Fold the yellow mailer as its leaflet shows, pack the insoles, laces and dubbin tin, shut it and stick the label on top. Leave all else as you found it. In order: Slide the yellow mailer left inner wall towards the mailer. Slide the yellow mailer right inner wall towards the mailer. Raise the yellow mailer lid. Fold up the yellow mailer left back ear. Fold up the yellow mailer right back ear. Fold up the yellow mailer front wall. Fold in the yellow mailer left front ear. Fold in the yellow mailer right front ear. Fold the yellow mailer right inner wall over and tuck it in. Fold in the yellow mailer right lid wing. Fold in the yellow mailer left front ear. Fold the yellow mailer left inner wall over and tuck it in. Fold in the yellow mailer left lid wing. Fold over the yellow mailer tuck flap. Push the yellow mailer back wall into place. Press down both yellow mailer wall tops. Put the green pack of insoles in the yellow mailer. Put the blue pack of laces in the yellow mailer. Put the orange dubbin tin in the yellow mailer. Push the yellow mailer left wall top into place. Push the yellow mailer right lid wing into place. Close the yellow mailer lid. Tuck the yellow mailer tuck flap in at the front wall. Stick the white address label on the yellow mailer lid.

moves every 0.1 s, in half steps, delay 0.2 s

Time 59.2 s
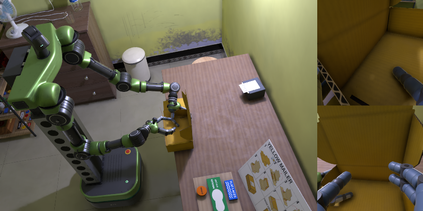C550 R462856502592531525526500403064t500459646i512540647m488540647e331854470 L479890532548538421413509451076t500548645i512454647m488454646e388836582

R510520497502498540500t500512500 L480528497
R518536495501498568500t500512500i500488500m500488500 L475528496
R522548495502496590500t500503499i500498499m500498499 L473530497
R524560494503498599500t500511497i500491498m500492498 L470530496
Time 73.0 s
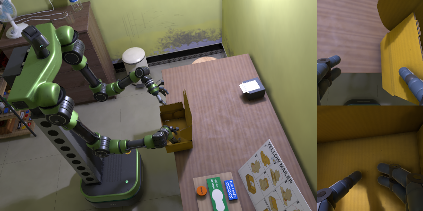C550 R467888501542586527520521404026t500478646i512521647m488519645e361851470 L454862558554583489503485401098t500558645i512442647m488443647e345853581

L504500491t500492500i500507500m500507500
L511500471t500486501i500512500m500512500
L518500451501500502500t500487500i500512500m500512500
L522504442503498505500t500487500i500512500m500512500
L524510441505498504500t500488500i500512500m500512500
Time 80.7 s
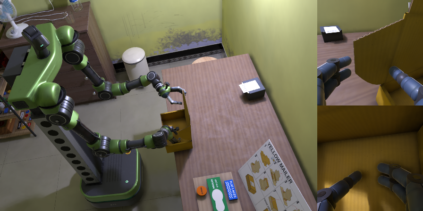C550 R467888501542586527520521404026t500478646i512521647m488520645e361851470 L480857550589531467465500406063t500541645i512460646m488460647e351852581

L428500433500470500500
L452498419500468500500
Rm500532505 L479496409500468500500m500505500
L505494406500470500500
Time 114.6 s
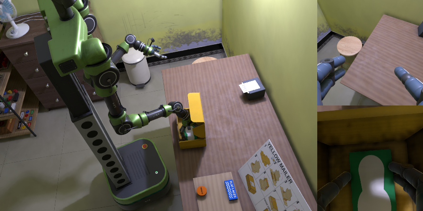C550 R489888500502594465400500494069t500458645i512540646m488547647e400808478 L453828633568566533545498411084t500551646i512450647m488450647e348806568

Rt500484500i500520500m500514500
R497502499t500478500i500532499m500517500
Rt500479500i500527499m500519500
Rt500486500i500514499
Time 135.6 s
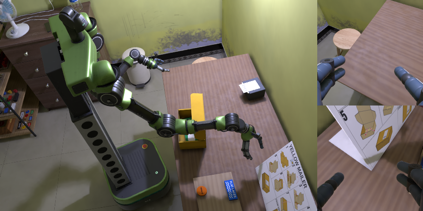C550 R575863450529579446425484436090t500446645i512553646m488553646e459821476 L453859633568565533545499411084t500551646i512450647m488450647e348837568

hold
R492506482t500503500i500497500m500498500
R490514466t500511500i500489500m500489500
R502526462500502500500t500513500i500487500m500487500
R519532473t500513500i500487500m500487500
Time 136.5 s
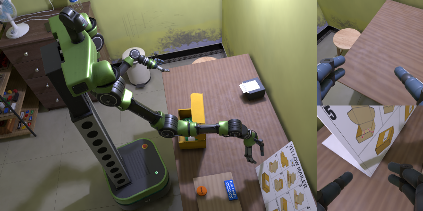C550 R579871444528579445424483437052t500465645i512534646m488534646e464817473 L453859633568566533545499411084t500551646i512450647m488450647e348837568

R520522482t500505500i500496500m500496500 L496498500
R508512477t500514497i500489498m500489498
R502508474t500502500i500498500m500498500
R499506473t500497501
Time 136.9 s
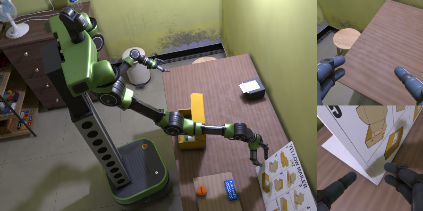C550 R584875441528579445424483437038t500473645i512528646m488528646e470811472 L453859633568566533545499411084t500551646i512450647m488450647e348837568

R499506473m500503501
R499506473
R499504473
R498504476
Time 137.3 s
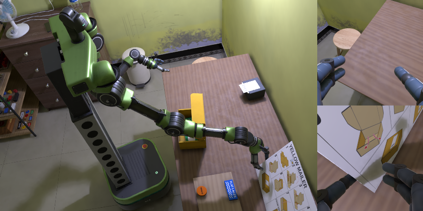C550 R584877436528579445424484437041t500471646i512529646m488529646e472810469 L453859633568566533545499411084t500551646i512450647m488450647e348837568

R497502486
R493498495
R487494501500498500500
R480494502500496500500
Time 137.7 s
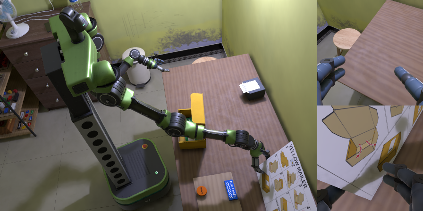C550 R584878433528579446424484437042t500470646i512529646m488529646e472809468 L453859633568566533545499411084t500551646i512450647m488450647e348837568

R471496502500494500500
R464496502499492498500
R455498502500490500500
R448498501500488500500
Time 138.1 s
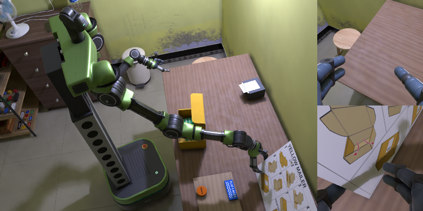C550 R579877433531579447427484434042t500470646i512529646m488529646e467814468 L453859633568566533545499411084t500551646i512450647m488450647e348837568

R445496501500486500500
R443498500500486500500t500500499
R444498499500486500500
R445498496500488500500
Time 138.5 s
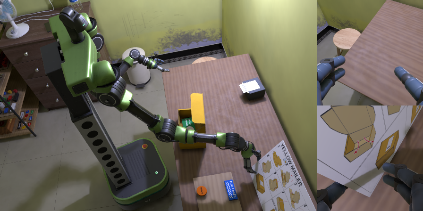C550 R571877433534579449432484429042t500470646i512529646m488529646e456823469 L453859633568566533545499411084t500551646i512450647m488450647e348837568

R450498496500488500500
R456498495500490500500
R466498496500492500500
R476496498500494500500
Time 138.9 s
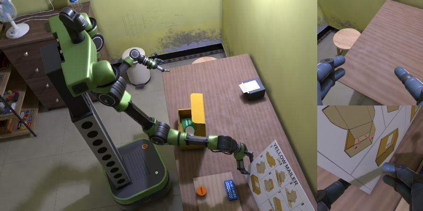C550 R563877432538579452437484424042t500469645i512529646m488529646e447828469 L453859633568566533545499411084t500551646i512450647m488450647e348837568

hold
R493496499
Rt500501500
Rt500501501
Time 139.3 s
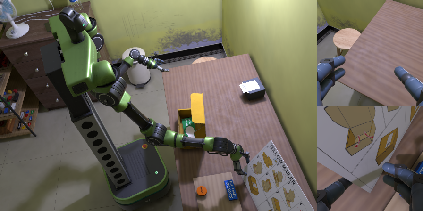C550 R560877432539579453439484422042t500470645i512529646m488529646e444829469 L453859633568566533545499411084t500551646i512450647m488450647e348837568

hold
R497496504t500495501i500505500m500505500
R498492522t500489500i500510500m500510500
R496484541
R490474556t500494499
R480464555
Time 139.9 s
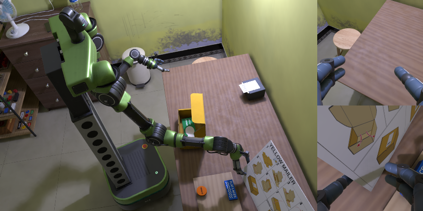C550 R560876435539579453439484422058t500461646i512536646m488536647e444830470 L453859633568566533545499411084t500551646i512450647m488450647e348837568

R458454532502506499500
R441450501505516502500t500501500
R431472447518544504500
R433502400530572504500
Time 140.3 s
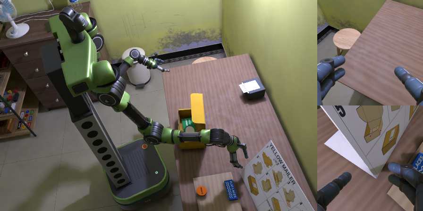C550 R552868441536580452435485426062t500460645i512539646m488538646e438833473 L453859633568566533545499411084t500551646i512450647m488450647e348837568

R432524371538592502500
R434530370539596501500
R444524392535584497500
R455516420526566497500
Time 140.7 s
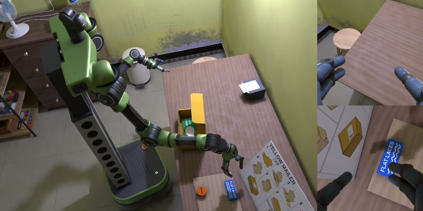C550 R542872422514589457408495460061t500461645i512539646m488538646e437832469 L453859633568566533545499411084t500551646i512450647m488450647e348837568

R472506454514540497500
hold
hold
R498498501
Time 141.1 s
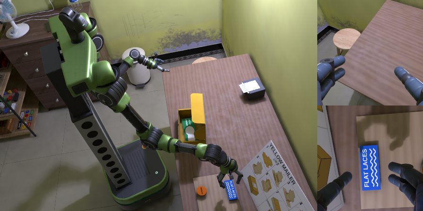C550 R536874412504594466401500489061t500461645i512539646m488538646e438831465 L452859633568566533545499411084t500551646i512450647m488450647e348837568

hold
R498502501
R500522504
R504542507
R504552503
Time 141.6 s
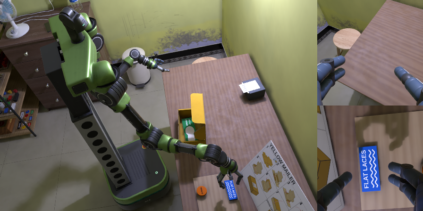C550 R536875412504594466401500489061t500461645i512539646m488538646e438831465 L453859633568566533545499411084t500551646i512450647m488450647e348837568

R504550495
R500546488
R499540487
R497526490
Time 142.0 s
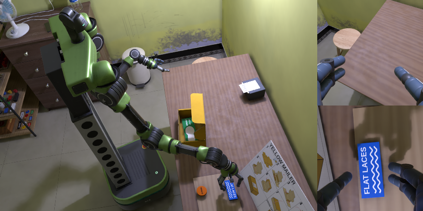C550 R537885411504594466401500489061t500461645i512539646m488538646e439831465 L453859633568566533545499411084t500551646i512450647m488450647e348837568

hold
hold
L498500501
hold
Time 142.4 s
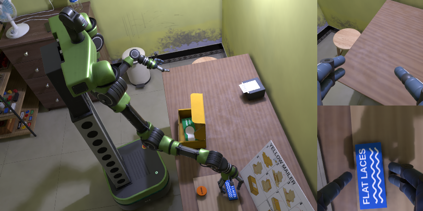C550 R537888410504594466401500489061t500461645i512539646m488538646e439831464 L452859633568566533545498411084t500551646i512450647m488450647e348837568

Rt500504500i500496500m500496500
Rt500505500i500495500m500495500
Rt500505500
Rt500505500i500495500
R500500500t500505500i500495500m500495500
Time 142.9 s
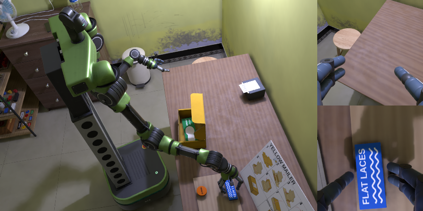C550 R537888410504594466401500489054t500465645i512535646m488536646e439831464 L453859633568566533545499411084t500551646i512450647m488450647e348837568

Rt500505500
Rt500505500i500496500
Rt500505500i500496500m500495500
Rt500505500i500499500
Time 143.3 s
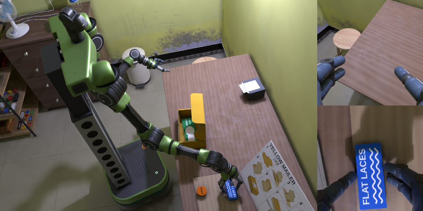C550 R537888410503594466401500489045t500471645i512530646m488534646e440831464 L453859633568566533545499411084t500551646i512450647m488450647e348837568

Rt500499500i500501500
Rm500496500
Rm500496500
hold
Rm500495500
